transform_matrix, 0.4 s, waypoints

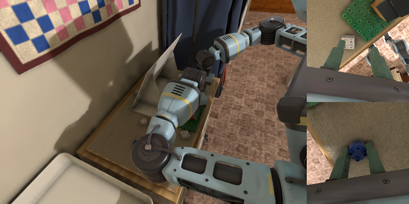R 540 -210 31, 0 0 -100, 99 16 0, 31. L 450 57 105, 0 0 -100, -67 -74 0, 46. Base. Camera 224 496 668, 51 -51 -69, -75 -66 -7
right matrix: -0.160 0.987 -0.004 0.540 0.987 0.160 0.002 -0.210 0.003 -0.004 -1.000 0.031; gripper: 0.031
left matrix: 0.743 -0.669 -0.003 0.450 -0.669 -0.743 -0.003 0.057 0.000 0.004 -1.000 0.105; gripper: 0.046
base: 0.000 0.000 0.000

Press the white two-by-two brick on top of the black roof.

right matrix: -0.160 0.987 0.000 0.541 0.987 0.160 -0.006 -0.211 -0.006 -0.001 -1.000 0.031; gripper: 0.000
left matrix: 0.862 -0.507 0.001 0.444 -0.507 -0.862 -0.005 0.088 0.003 0.004 -1.000 0.063
